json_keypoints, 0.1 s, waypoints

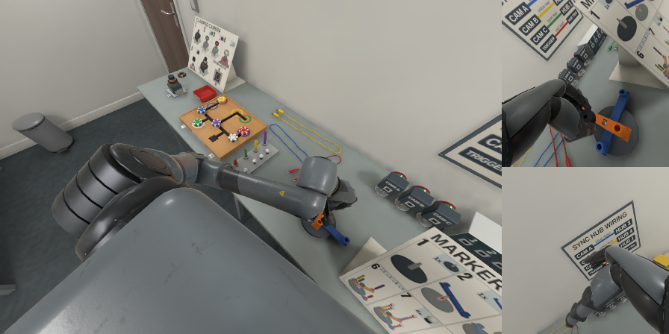R 494 -276 500, 59 67 -45, 70 -70 -12, 96, tips 17 -13 122, 29 106 123, 6 107 125, -18 107 121. L 400 -47 130, 1 0 -100, -72 69 -1, 23, tips 17 -25 123, 25 -65 125, 6 -65 124, -14 -42 56. Base. Head 37 57. Camera 105 42 635, 43 33 -84, 61 -79 0
{"right": {"points": [422.4, -356.4, 554.5, 452.9, -235.5, 507.2, 534.1, -317.2, 493.2], "thumb": [16.8, -12.7, 121.9], "index": [29.1, 106.0, 123.5], "middle": [5.6, 107.0, 124.6], "ring": [-18.0, 106.8, 121.1]}, "left": {"points": [398.3, -46.5, 250.0, 383.9, -31.7, 129.8, 415.2, -61.5, 130.2], "thumb": [16.8, -25.0, 123.3], "index": [25.1, -64.9, 124.5], "middle": [5.6, -64.6, 124.4], "ring": [-13.5, -42.3, 56.1]}, "base": [0.0, 0.0, 0.000], "head": [0.654, 1.002]}

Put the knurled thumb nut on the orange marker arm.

{"right": {"points": [422.6, -355.7, 554.9, 453.2, -234.9, 507.6, 534.3, -316.6, 493.6]}, "left": {"points": [387.7, -54.2, 225.9, 378.8, -44.2, 105.7, 399.0, -64.6, 106.0], "thumb": [18.5, -41.6, 119.2], "index": [24.2, -56.1, 122.1], "middle": [5.6, -56.8, 121.7], "ring": [-13.3, -42.0, 56.8]}, "base": [-0.4, 0.0, 0.000], "head": [0.645, 0.997]}
